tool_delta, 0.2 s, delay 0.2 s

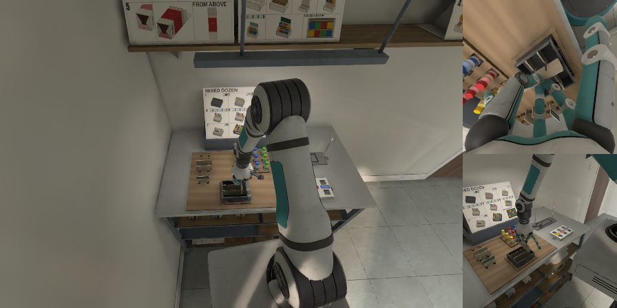R 53 841 525, 1 100 0, -100 1 -5, 3, tips 0 -7 146, 98 -32 141, 7 8 147, -6 8 148, -99 -32 140. Base. Camera 961, 0 76 64, 100 0 0

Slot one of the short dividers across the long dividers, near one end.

R500500518500501500497t500503498i500500500m496495496r504495497l495499496 B500500500
